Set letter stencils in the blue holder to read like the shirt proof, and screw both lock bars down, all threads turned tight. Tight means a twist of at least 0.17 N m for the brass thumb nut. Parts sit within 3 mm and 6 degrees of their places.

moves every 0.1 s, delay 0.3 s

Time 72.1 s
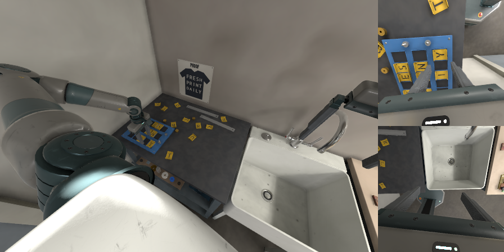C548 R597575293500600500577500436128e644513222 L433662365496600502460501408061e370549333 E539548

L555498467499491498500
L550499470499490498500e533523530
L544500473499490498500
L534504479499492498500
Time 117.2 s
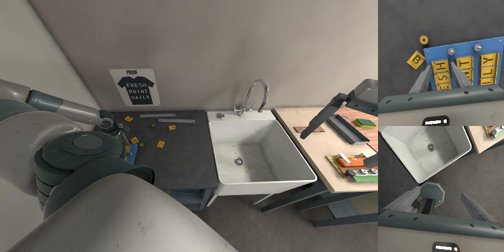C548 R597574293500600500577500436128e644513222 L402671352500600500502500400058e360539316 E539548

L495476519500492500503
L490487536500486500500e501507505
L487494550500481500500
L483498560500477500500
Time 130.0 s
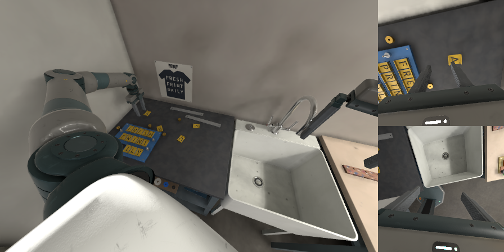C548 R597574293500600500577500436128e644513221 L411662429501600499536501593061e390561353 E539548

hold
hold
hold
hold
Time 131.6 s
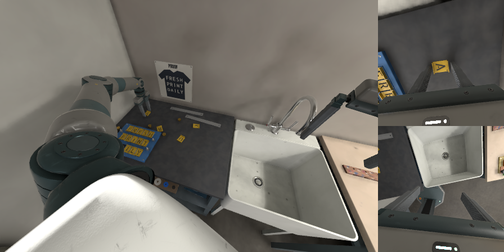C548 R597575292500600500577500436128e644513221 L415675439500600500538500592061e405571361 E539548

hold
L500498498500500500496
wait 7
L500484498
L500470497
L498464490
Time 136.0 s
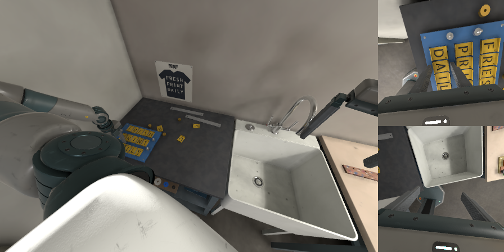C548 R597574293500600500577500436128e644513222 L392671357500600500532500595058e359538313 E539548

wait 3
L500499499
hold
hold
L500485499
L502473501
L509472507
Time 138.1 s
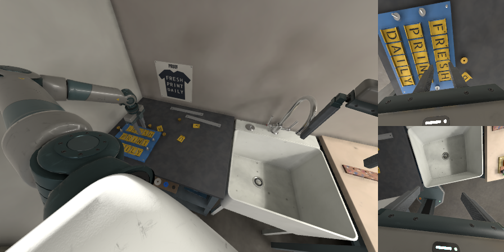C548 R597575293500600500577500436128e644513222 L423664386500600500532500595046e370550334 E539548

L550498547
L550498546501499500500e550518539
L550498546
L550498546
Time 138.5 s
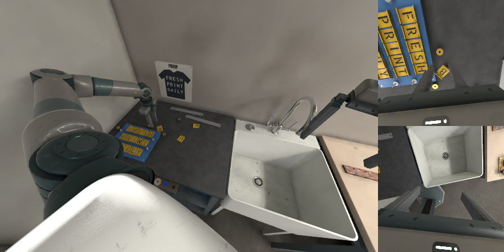C548 R597574293500600500577500436128e644513221 L439664402500600500532500595046e382558347 E539548

L550498547
L550498546
L550498546
L549498545
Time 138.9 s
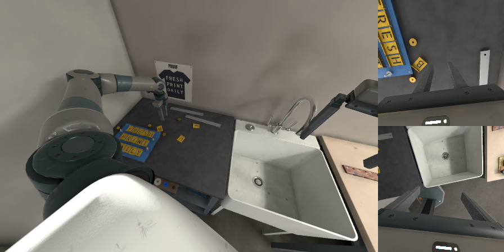C548 R597575293500600500577500436128e644513221 L456664418500600500531500595046e399564359 E539548

L548499544
L545499541
L540500536
L529506526
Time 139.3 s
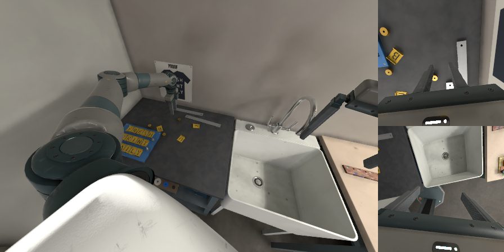C548 R597575292500600500577500436128e644513221 L473664433500600499531501595046e420569368 E539548

L518511517
L508510508
L503506503
hold
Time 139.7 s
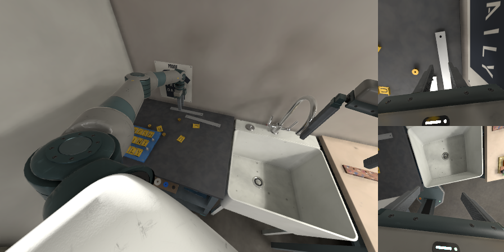C548 R597575292500600500577500436128e643513221 L485665445500600499531501595046e443574373 E539548

L500499498
hold
hold
L515505493
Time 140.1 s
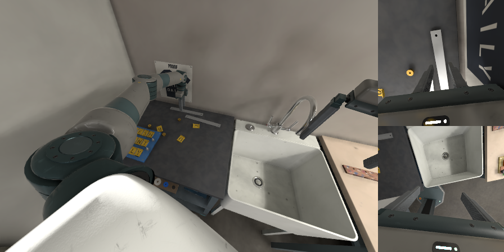C548 R597575292500600500577500436128e644513221 L487668447500600500531500595046e450576373 E539548

L528511489500499500500
L529516489
L517515493
L505512496
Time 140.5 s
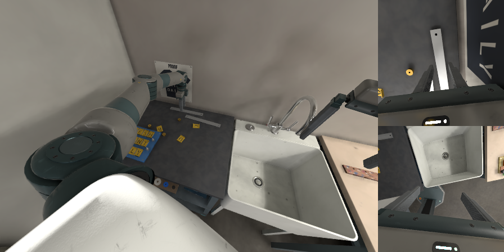C548 R597575292500600500577500436128e644513221 L489669446500600500531500595046e450576373 E539548

L500509497
hold
hold
hold
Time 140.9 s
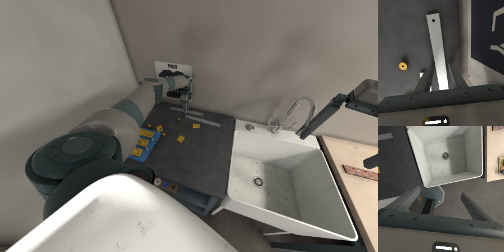C548 R597575292500600500577500436128e643513221 L494674444500600500530500595046e456579372 E539548

L500498498500500500474
hold
hold
hold
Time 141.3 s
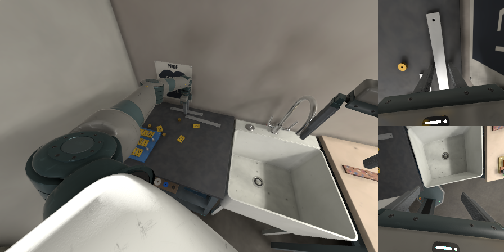C548 R597575292500600500577500436128e644513221 L495675444500600500530500595046e457580372 E539548

hold
hold
hold
hold
L499497497
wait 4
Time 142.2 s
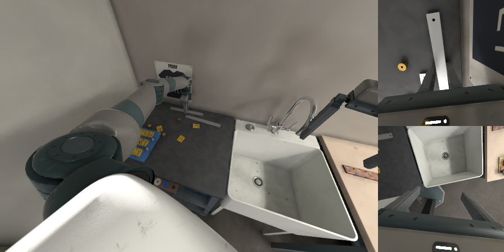C548 R597575292500600500577500436128e643513221 L495675444500600500530500595032e457580372 E539548

L500483497
L499469497
L495461495
L489463489
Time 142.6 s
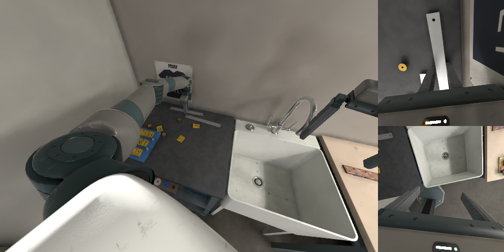C548 R597575292500600500577500436128e644513221 L494675444500600500530500595032e457580372 E539548

L478471480
L466480471e443483496
L455488463e434484491
L448494458
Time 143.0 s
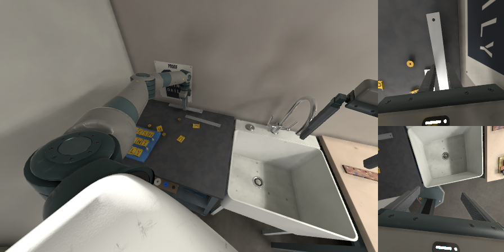C548 R597575292500600500577500436128e643513221 L492664442500600500530500595032e449574373 E539548

L445497455499501500500
L445499454
L445499454
L445498454
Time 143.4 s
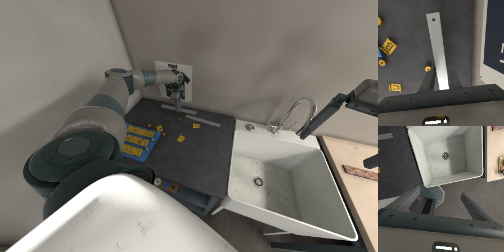C548 R597575292500600500577500436128e644513221 L478660431500600501530499595032e426568370 E539548

L445498455
L445498455
L445498455
L445498455
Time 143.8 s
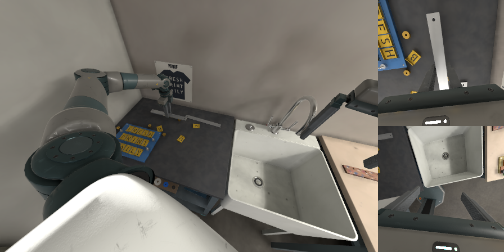C548 R597575292500600500577500436128e644513221 L460661417500600501531500595032e404564362 E539548

L445498455
L445498456
L446499456500501500500
L447498458e466480461
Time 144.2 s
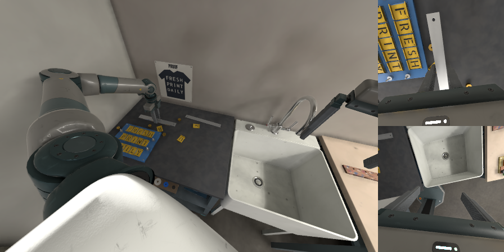C548 R597575292500600500577500436128e644513221 L441661403500600500531500595032e386559350 E539548

L452498460e469483463
L457499465
L467502472
L475505479
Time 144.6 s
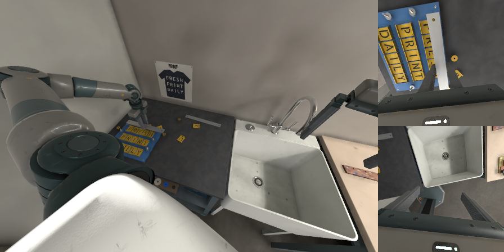C548 R597574293500600500577500436128e644513221 L423660389500600501532499595032e373551337 E539548

L486504488
L494502494
hold
hold
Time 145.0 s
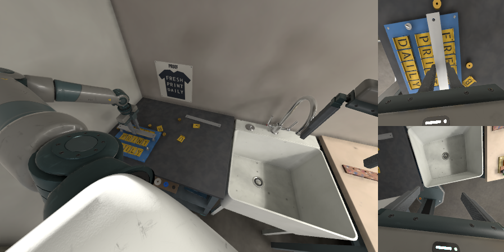C548 R597574293500600500577500436128e644513222 L412662381500600501532499595032e366547327 E539548

L500498498
hold
L500499498
L500502498500499500500
L500504499
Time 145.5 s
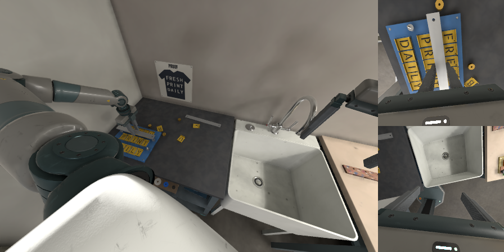C548 R597575293500600500577500436128e644513222 L411662380500600500532500595032e365547326 E539548

L500505499
L500505499
L500506499
L500506499
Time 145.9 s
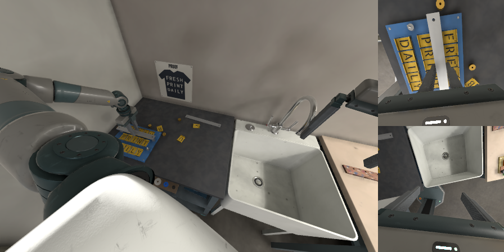C548 R597575293500600500577500436128e644513222 L411664380500600500531500595032e365547327 E539548

L500506498
L500505498
L500505499
L500506499500500500513
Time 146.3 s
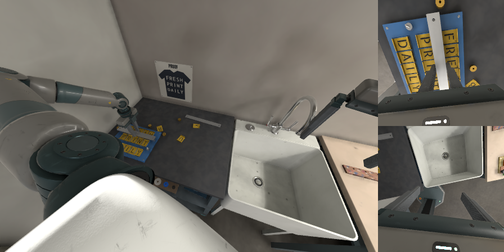C548 R597575293500600500577500436128e644513222 L411666380500600500531500595032e366547328 E539548

hold
hold
hold
hold
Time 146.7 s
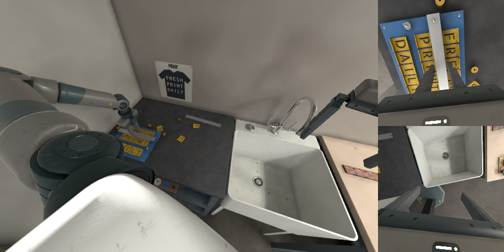C548 R597575293500600500577500436128e644513222 L411669380500600500531500595045e367548329 E539548

hold
hold
hold
L501499499
L501500499
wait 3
L500484499
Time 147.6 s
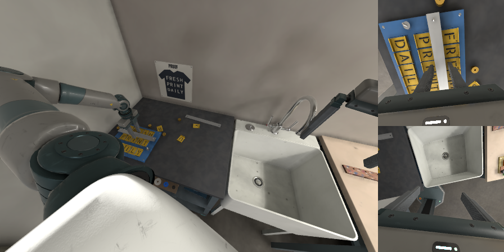C548 R597575293500600500577500436128e644513222 L411669380500600500531500595045e367548330 E539548

L502472500
L513471504
L526483508
L542493514500501500500
L553498519
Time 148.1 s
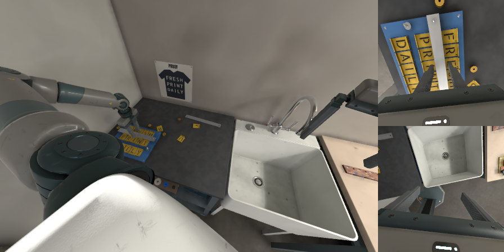C548 R597575293500600500577500436128e644513221 L411666380500600500531500595045e366547328 E539548

L561499522500501500500
L566499524500501500500
L568499524
L569498524501502500500
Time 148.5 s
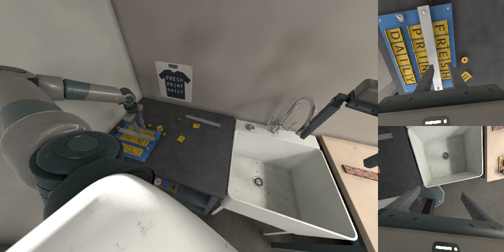C548 R597574293500600500577500436128e644513222 L423662385500600500532500595045e370550334 E539548

L569498524e549521542
L569498525501502500500e553518541
L569498525
L569499525500502500500
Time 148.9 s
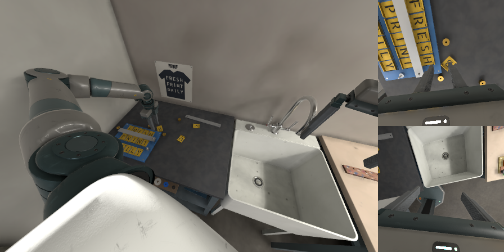C548 R597575293500600500577500436128e644513221 L445662392500600500533500594045e382558347 E539548

L569499524
L569498524
L569498524501501500500
L569498525501502500500e568512524
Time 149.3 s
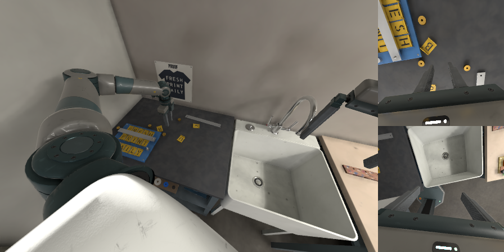C548 R597575293500600500577500436128e644513221 L468662401500600500535500594045e400564360 E539548

L569498525e570509521
L567499524
L562500522501501499500
L554504519
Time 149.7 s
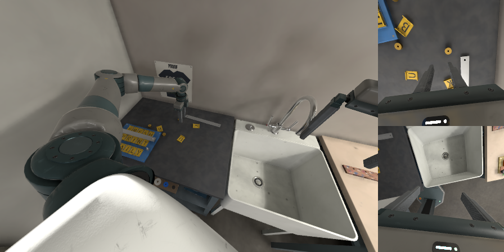C548 R597575292500600500577500436128e644513221 L491662409500600499537501593045e420569369 E539548

L539511513501501500500
L525517508501501500500
L512515503
hold
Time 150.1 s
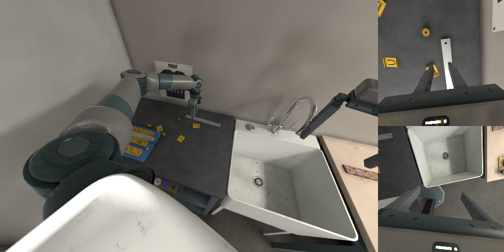C548 R597574292500600500577500436128e643512221 L511662417500600499538501593045e442571373 E539548

hold
hold
hold
L514506493
